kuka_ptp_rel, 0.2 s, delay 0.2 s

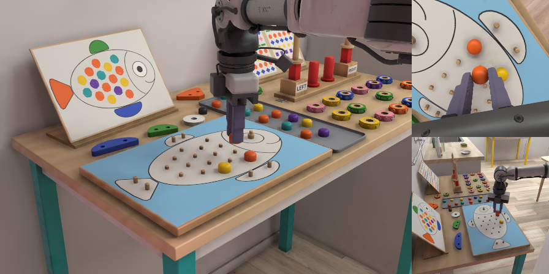R joints -55 96 102 66 79 81 98, 833 248 847, 0 1 -100, -95 31 0, 23. Torso joints 605. Base. Camera 142 730 1200, 79 -48 -40, -52 -85 -1

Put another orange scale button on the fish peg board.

PTP_REL {A1 -0.39, A2 -0.57, A3 0.09, A4 -3.04, A5 0.03, A6 0.19, A7 3.35}
GRIP(0.0)
